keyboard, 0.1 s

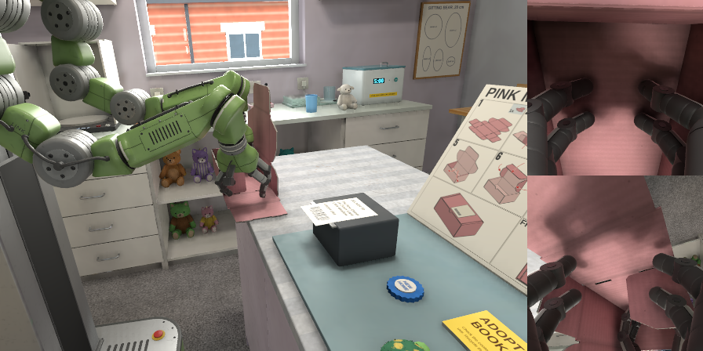R -59 319 772, 10 86 49, -98 0 20, 69, tips 19 -43 146, 18 43 146, -18 42 147, -18 -43 146. L -90 341 950, 0 100 0, 97 0 25, 41, tips 19 28 147, 18 -28 147, -18 -28 147, -18 28 146. Base. Camera 1208, -2 35 94, 100 5 0

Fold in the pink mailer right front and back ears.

R> d8 s7 q5 L> x2 thumb 0 0 -1 ring 0 1 0
